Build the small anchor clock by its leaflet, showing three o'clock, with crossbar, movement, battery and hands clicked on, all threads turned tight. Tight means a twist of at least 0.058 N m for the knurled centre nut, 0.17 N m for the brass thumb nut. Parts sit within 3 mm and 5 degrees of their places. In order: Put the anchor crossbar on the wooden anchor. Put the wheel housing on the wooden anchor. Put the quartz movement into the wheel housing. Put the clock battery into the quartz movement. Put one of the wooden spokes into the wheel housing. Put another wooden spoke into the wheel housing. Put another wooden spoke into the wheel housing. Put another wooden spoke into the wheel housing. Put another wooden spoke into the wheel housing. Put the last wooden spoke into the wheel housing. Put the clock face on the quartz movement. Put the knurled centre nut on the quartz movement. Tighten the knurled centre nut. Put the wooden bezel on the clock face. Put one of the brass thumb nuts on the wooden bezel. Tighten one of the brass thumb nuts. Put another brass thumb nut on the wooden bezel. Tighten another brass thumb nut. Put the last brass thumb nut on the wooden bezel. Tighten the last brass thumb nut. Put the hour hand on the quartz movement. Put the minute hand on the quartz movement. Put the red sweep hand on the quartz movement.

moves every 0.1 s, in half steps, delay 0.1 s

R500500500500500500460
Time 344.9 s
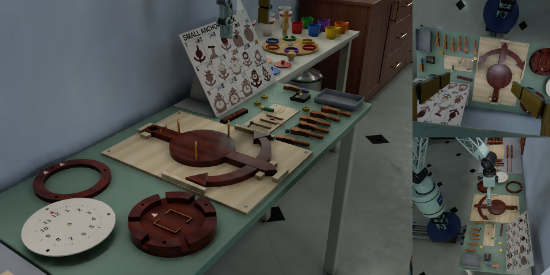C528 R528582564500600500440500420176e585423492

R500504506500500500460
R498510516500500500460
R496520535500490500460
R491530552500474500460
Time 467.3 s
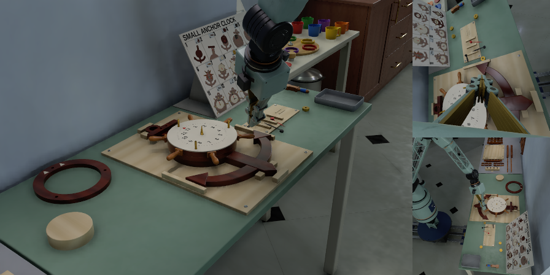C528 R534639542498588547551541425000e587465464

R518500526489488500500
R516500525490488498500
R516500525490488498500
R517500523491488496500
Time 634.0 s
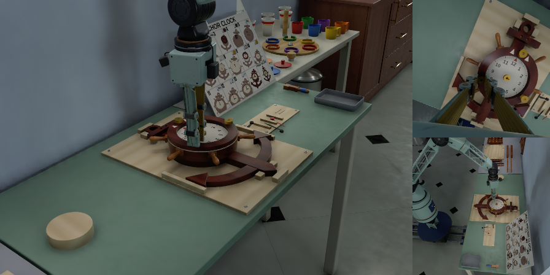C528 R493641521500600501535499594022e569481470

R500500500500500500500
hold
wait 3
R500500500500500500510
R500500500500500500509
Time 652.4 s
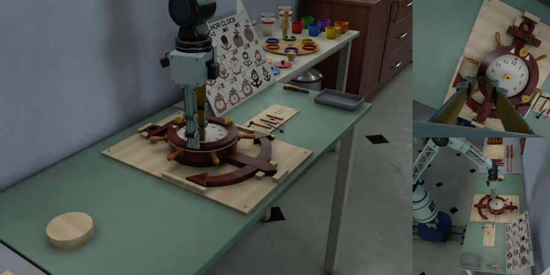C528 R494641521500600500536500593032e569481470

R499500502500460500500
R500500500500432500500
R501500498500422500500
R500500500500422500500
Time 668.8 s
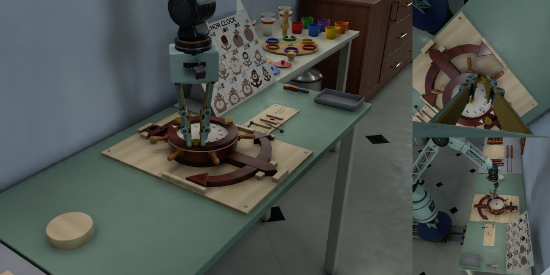C528 R493641521500600500400500501022e569481471

R501500498500584500500
R502500501500584500490
R502500501500582500500
R502500501499582502500
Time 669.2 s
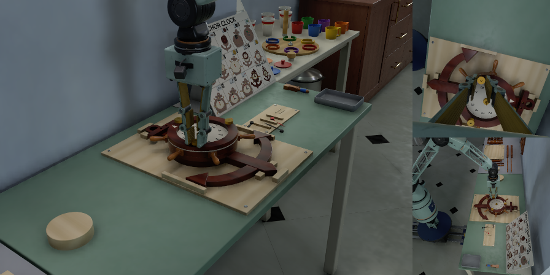C528 R493641521500600501419500559024e568481470

R501500498499582502500
R501500498498582499500
R501500498498584499500
R503500499500560500500
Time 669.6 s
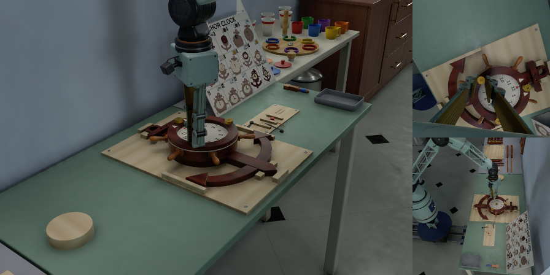C528 R493641521500600500469500595024e569481470

R501500498500526500500
hold
hold
R500500500500498500510
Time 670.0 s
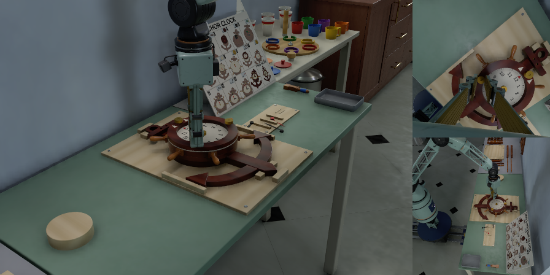C528 R493641521500600500488500599023e569481470

R500500500500498500509
hold
hold
hold
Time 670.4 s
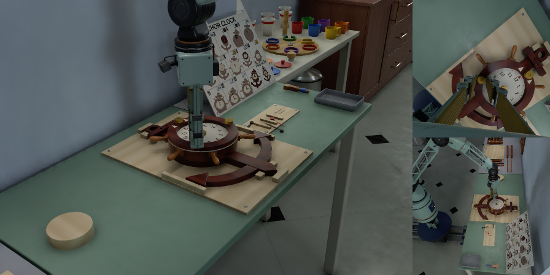C528 R493641521500600500488500599032e568481470

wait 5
R500502500
hold
hold
hold
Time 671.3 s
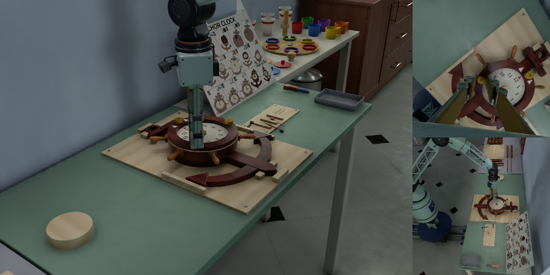C528 R493642521500600500487500599032e568481471

R500488500
R502472501
R505448508500494500500
R512436524500484500492
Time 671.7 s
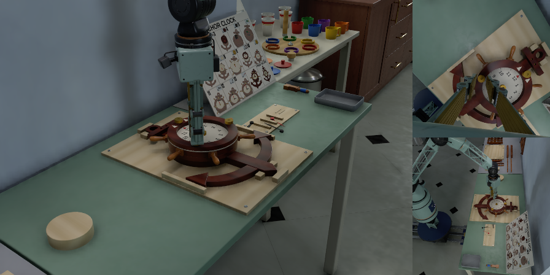C528 R494637521500600500487500599032e570480470

R530448550500464500500
R543470574500446500500
R548494578498436499500
R545508574498432499500
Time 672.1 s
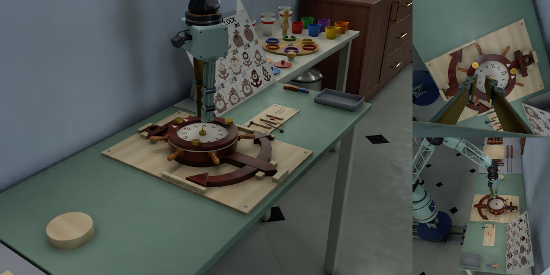C528 R501628533499600501457499590024e577475472

R543514572501432498500
R543516572503432499500
R542516571503430499500
R543518572503430499500
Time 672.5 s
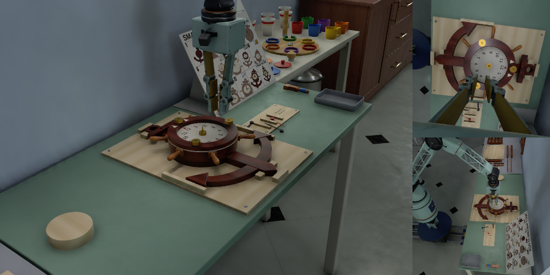C528 R510630549500600499417500556024e581478482

R543518572503430499500
R543516572502430501500
R543516572502430501500
R543518572503430499500
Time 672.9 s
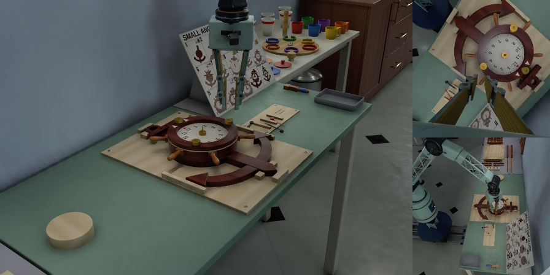C528 R520634564499600499400500506024e585482492

R542520571503430499500
R543524572504430500500
R545534574504438501500
R543546572502448501500
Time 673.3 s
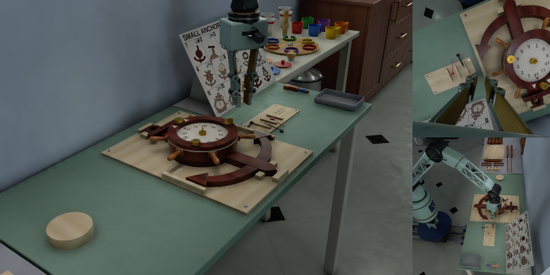C528 R529639580500600499411499454024e589488502

R531554554503466499500
R515556527504486500500
R505542508504496500500
R501528503
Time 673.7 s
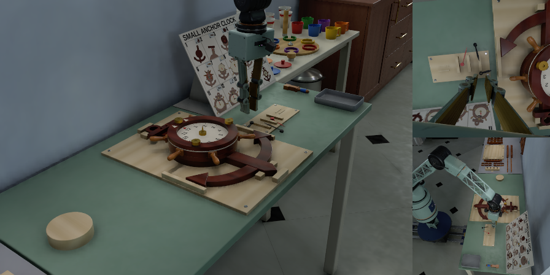C528 R535650590500600499423499436024e591497512

R498512499
hold
hold
hold
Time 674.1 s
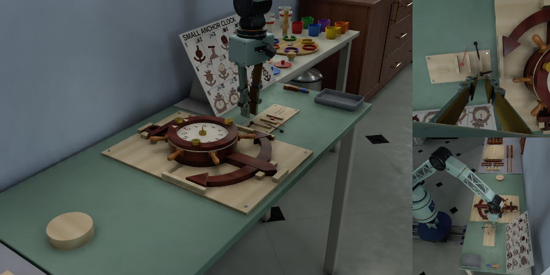C528 R535653590500600500423500436024e590498513

R500510500
R500518500
R500524500
R500520500
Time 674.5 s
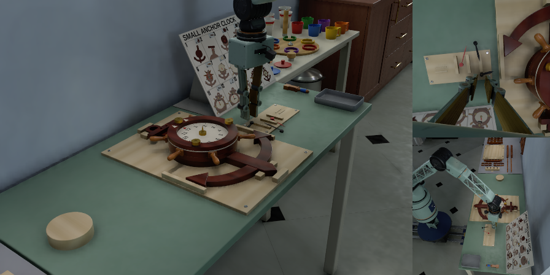C528 R535655590500600500423500436024e589499513

R500518500
R500514500
R500508500
hold
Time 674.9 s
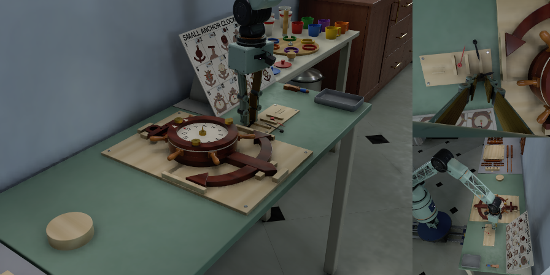C528 R535659590500600500423500436024e588501514

R500500500500500500476
hold
hold
hold
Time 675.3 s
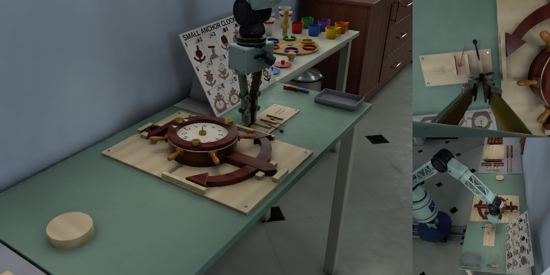C528 R535659590500600500423500436011e588501514

hold
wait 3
R500488500
R500472500500498500500
R498446495500486500500
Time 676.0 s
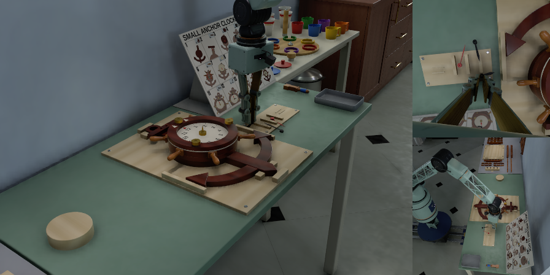C528 R535658590500600500423500436011e589501514

R493428489500470500500
R488426481500448500500
R482438474499428497500
R476454467499418497500
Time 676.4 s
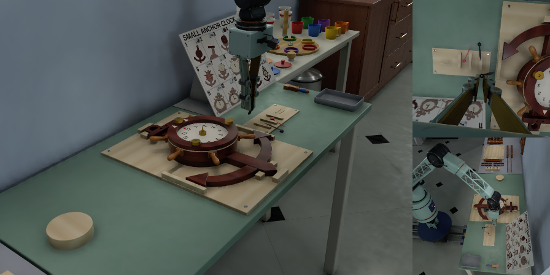C528 R534644588499600501440500420011e591492508

R471464463499416497500
R469474458498418499500
R468478456498418499500
R468484456498416499500
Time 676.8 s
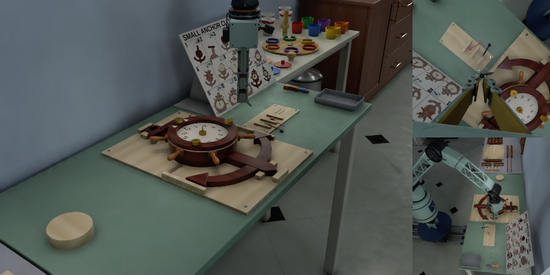C528 R528636580500600501499501400011e589487501

R466490453498416499500
R466496453498418499500
R467494451497418501500
R466494453497418501500
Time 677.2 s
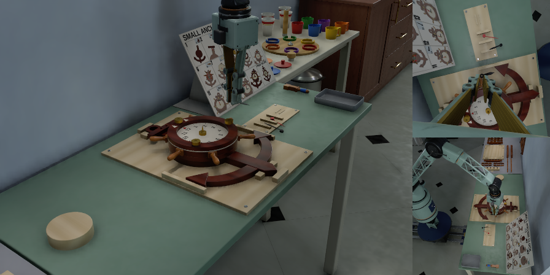C528 R520633570501600501559500419011e586484495

R464494452497416501500
R464496452498418499500
R467498451500418500500
R467496451499418502500
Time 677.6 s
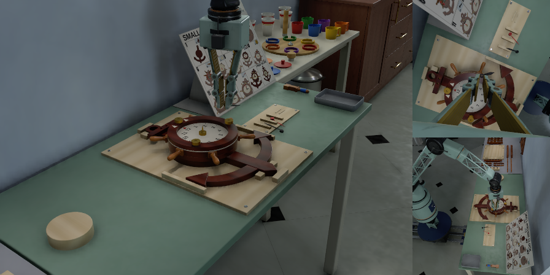C528 R513632559500600500595500470011e582483489

R465496451497418501500
R460498447498422499500
R458502441498432499500
R463510450500456500500
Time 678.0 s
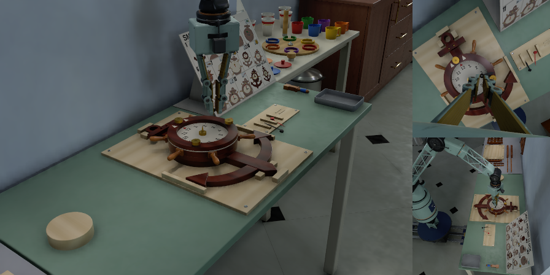C528 R505632548500600501595500531011e578481483

R473520464499480502500
R488524481497494501500
R496520494
R500510500
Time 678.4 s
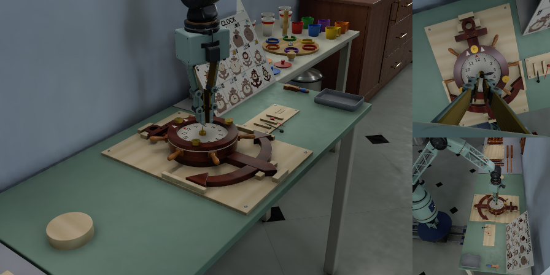C528 R499635540501600501586499551011e573482479

hold
R500500500
hold
hold
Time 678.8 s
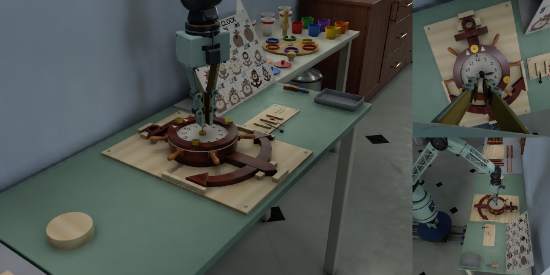C528 R499637540500600500586500550011e573483480

hold
R503502499
R503504499500498500500
R501508498
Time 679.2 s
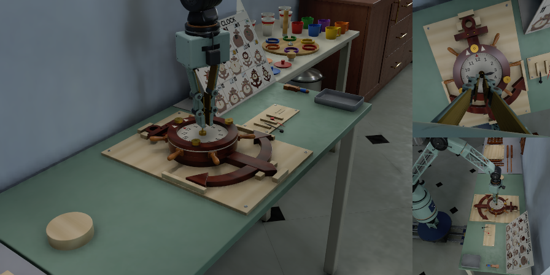C528 R499637540500600500586500550011e573483480

R500512500
R500516500
R500516500
R500514500
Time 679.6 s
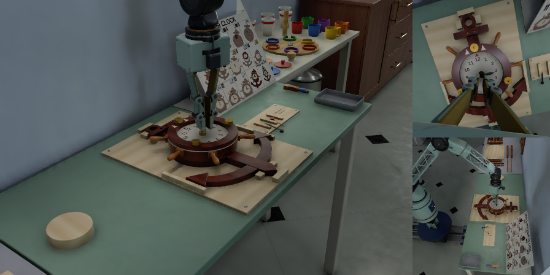C528 R499640540500600500586500551011e572484480

R500510500
R500506500
hold
hold
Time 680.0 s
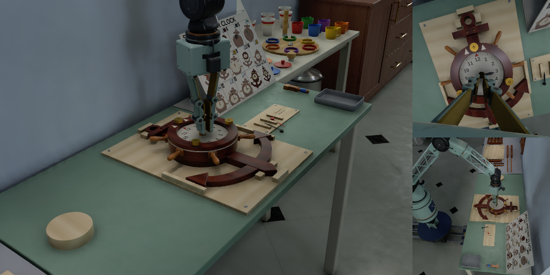C528 R499642540500600500586500551011e572485481

hold
R500504500
R500508500
R500510500
R500510500
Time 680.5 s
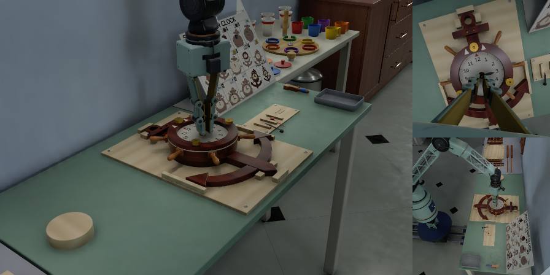C528 R499642540500600500586500551011e572485481

R500514500
R500518500
hold
hold
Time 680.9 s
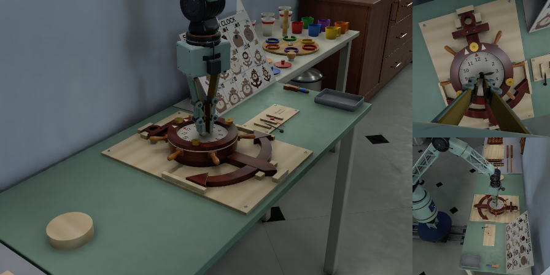C528 R499643540500600501586500551011e571485481

R500508500
R500502500
R500500500
hold
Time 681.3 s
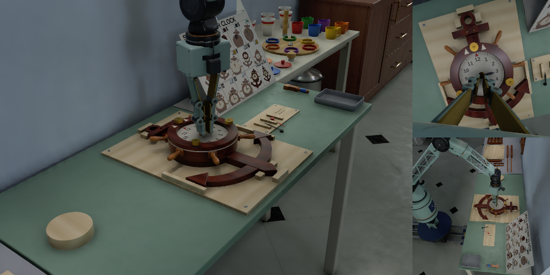C528 R499643540500600500586500551011e571485481

hold
R500500500500500500511
hold
hold
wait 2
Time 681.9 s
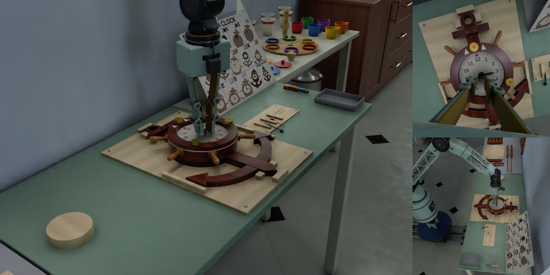C528 R499643540500600500586500551022e571485481

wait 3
R500488500
R500470500
R504448501499502502500
R509438505499510504496
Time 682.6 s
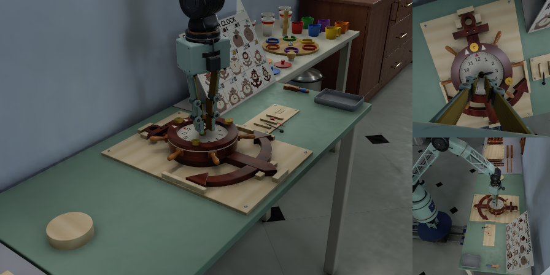C528 R499640540500600500586500551022e572484480

R525450514495532513500
R539472521492554522500
R547490524488570526500
R539498521486578527500
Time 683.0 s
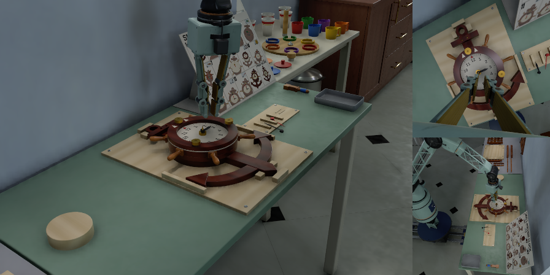C528 R504630542491600499595509530018e583475479

R532504518485582524500
R530506516481582521500
R527508514480580520500
R529506515478580518500
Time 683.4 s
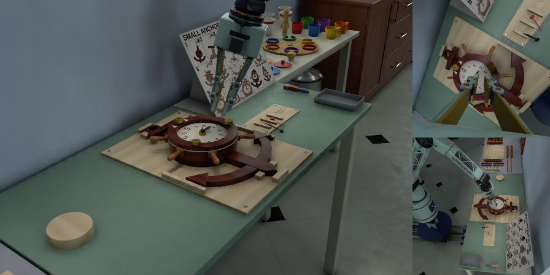C528 R511630546472596499591526469018e595470482

R527506512475580514500
R527510514474580514500
R525510514471578515500
R526508512471576515500
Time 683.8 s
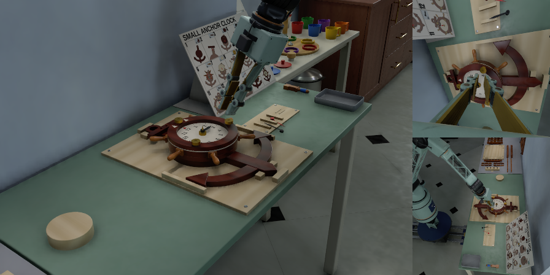C528 R517632549461592503551525418018e601467484

R527508514470576512500
R527508512468574511500
R527508514465574513500
R526510512465572514500
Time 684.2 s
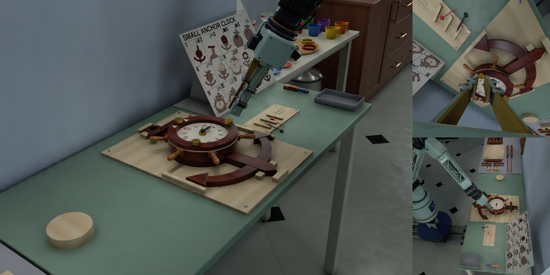C528 R523634552454589507494505400018e606467486

R527510514464572516500
R527510514462570516500
R527508514459570517500
R525510514459570519500
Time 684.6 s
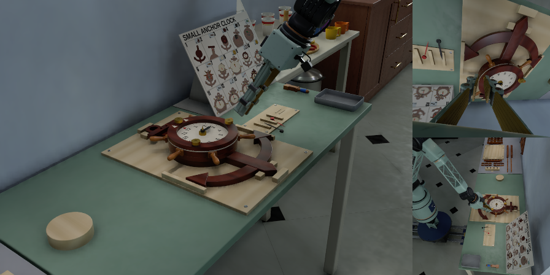C528 R529635555448585509444475421018e610467490

R525508514456568520500
R527510512455568522500
R527510514455568524500
R526508512455566524500
